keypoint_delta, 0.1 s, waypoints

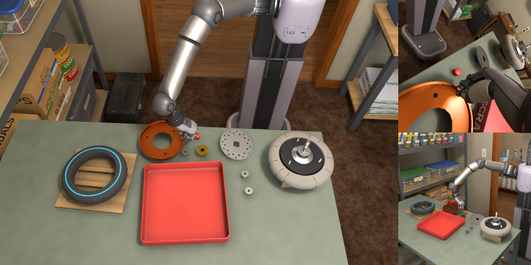R -55 939 651, -23 97 -2, 97 23 3, 0, tips 12 34 104, 19 43 104, 5 45 105, -9 36 48. Base. Camera 984, 0 81 58, 100 0 0

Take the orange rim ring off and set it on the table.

R491529499494499505502501503t508543467i495479487m498478484r500500500 B500501500
